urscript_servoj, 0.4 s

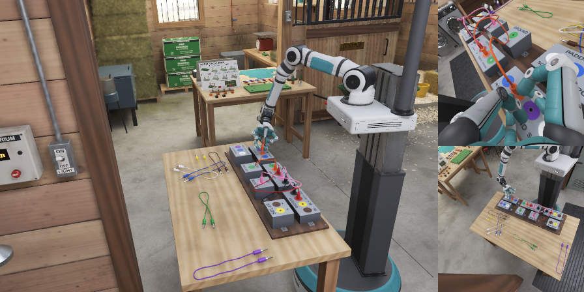R joints 49 70 86 49 75 3, 479 -199 98, 23 84 -50, 17 -54 -83, 46, tips 0 28 99, 26 -8 108, 19 27 146, -20 25 147, -26 -8 108. Torso joints 882. Base. Camera 735 1490 891, 0 -91 -42, -100 3 -5
servoj([0.8490, 1.2284, 1.4977, 0.8516, 1.3051, 0.0485])
rq_move(180)
set_thumb([0.000, 0.028, 0.099])
set_index([0.026, -0.008, 0.108])
set_middle([0.019, 0.027, 0.146])
set_ring([-0.020, 0.025, 0.147])
set_little([-0.026, -0.008, 0.108])
set_torso([0.882])
set_base([0.000, 0.000, 0.0000])

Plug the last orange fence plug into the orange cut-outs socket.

servoj([0.8155, 1.1117, 1.6007, 0.8082, 1.1804, 0.0684])
rq_move(177)
set_thumb([0.000, 0.028, 0.100])
set_middle([0.020, 0.028, 0.146])
set_ring([-0.021, 0.028, 0.147])
set_base([0.000, 0.000, -0.0001])
